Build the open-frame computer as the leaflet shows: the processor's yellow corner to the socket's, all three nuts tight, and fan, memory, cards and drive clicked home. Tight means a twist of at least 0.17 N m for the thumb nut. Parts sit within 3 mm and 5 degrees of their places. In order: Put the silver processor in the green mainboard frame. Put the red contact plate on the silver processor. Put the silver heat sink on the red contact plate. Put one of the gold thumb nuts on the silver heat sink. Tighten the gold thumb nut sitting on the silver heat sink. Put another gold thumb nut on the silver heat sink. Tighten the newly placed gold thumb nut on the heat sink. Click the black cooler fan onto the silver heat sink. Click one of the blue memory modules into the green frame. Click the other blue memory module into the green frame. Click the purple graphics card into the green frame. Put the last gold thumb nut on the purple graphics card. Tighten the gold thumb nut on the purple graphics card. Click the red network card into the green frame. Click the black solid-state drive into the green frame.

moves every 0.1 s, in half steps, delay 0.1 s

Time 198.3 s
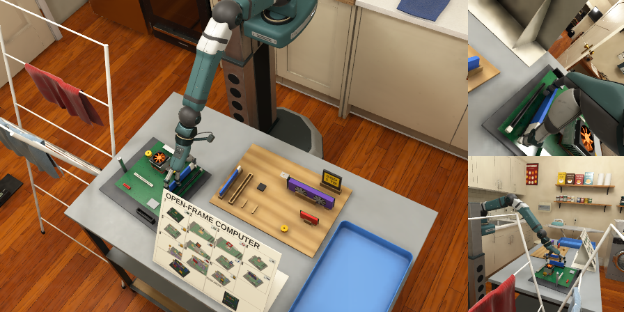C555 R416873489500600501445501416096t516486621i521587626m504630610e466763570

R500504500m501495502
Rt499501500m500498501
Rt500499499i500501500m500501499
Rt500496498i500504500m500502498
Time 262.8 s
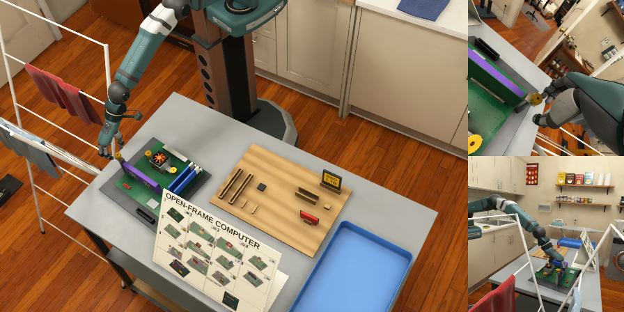C555 R352856504500600501437500423034t515521625i523571625m506570625e421771592

R505500461500496500500i500501500
R518500468500496500500m500502500
R528500475500494500500
R532500482t506506500
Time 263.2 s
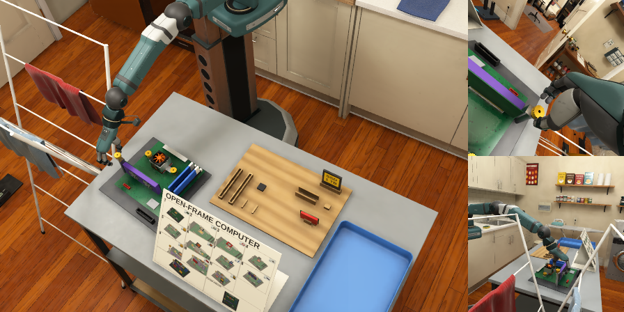C555 R355856499500600501439501421042t510515625i523572625m506572626e422777590

R530498497498496501500t506509499
R527498515t504507499
R525498528t500501500
R520500532t499499500
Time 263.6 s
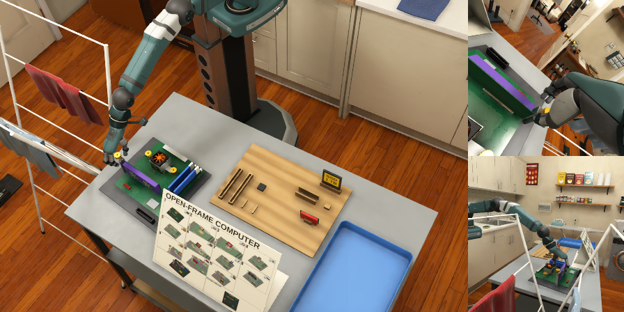C555 R361855501500600500440500420034t517523624i523572625m506573626e424768591

R501500531500504500500t499498500
R484500532
R470502534502506499500m499494498
R465502531501508498500m499490498
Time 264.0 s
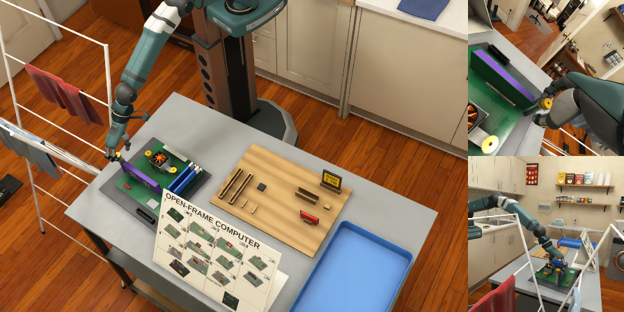C555 R359855505499600500439499421041t516521624i525576625m507580627e424764593

R461502515i499496500m499489497
R462502496i498491500m500494499
R474502474i499492499m500500501
R488502460500498500500i500498500m500502501
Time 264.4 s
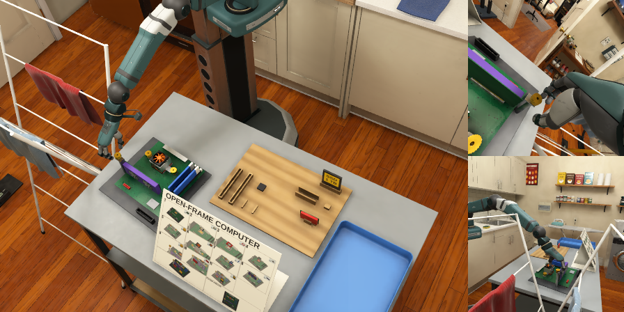C555 R352856505500600501436500423034t516521624i524571625m506570625e421771593

R507500458500496500500i500501500
R518498468500494500500m500502500
R526498476498494501500m500501500
R532500482498496501500t505506500
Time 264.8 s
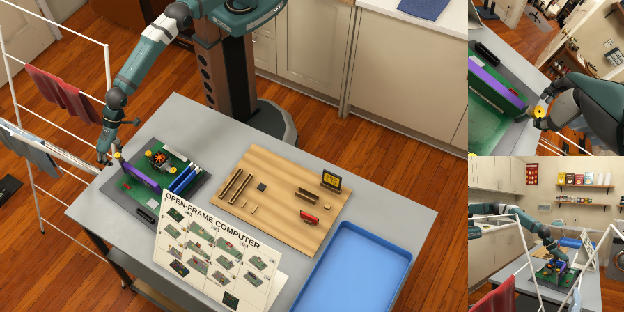C555 R356856498500600501439501421042t512515624i524572625m506572625e422777590

R530500497t506509500
R527500515500498500500
R523498529t500501500
R520498532
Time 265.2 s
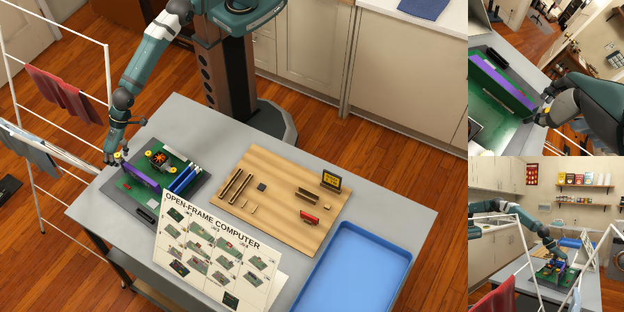C555 R361856501500600500440500420034t517523624i524572625m506572625e424769591

R503500532500502500500
R486500531500506500500t499499500
R470502534m499494499
R463502531502508499500m499490498
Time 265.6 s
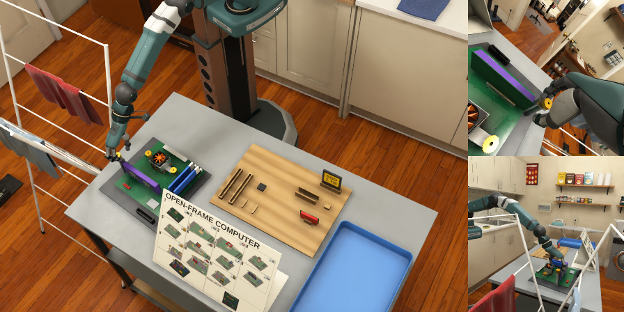C555 R359855506499600500438499421041t515522624i525578626m507578626e424764593

R459502518m499488498
R462502496i498491499
R473502472i499492499m500501500
R488502458500498500500i500498500
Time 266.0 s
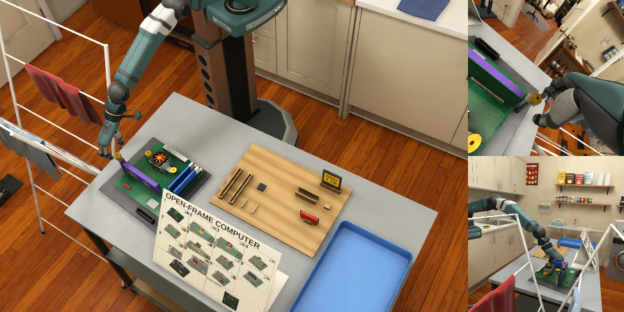C555 R352855505500600501436500423034t515521624i524571625m506570625e421771593

R507500458500496500500i500501500
R518498470500496500500
R529498477498496501500
R532500482498496501500t506506500
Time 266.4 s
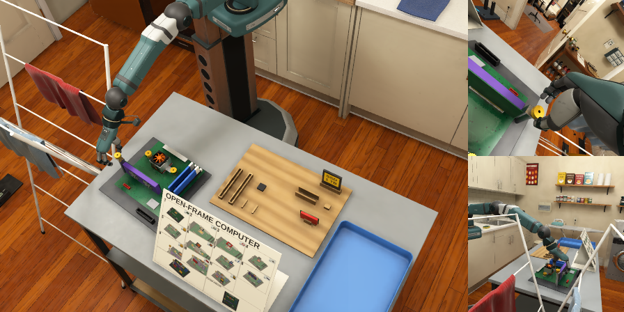C555 R355856499500600501439501421042t510515625i524572625m506572625e422777590

R530500497t507508499
R525500516500498500500t504506499
R522498527t500501500
R519498530500500500500
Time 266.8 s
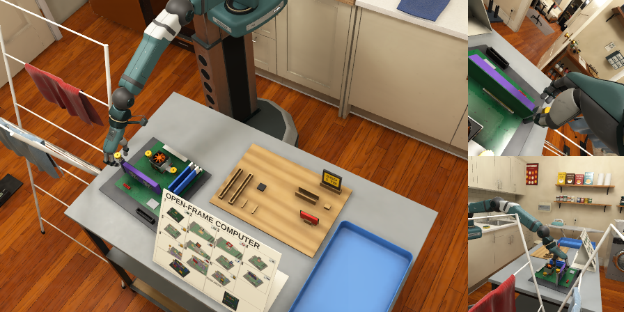C555 R361856501500600500440500420035t516522624i524572625m506572625e424769591

R503500532500502500500t498499500
R487500533500504500500t499499500
R472500533502506499500
R463502531501508498500m499490498
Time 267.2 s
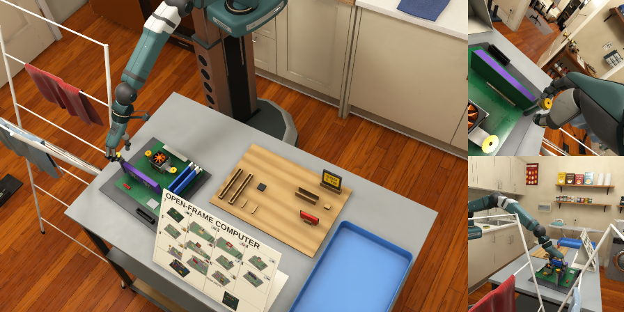C555 R360855505499600500439499421041t515522624i525576626m507581627e424764593

R459502516m499488498
R462502496i498491499
R474502474i498492499m500500501
R488502460500498500500i500498500m500503501
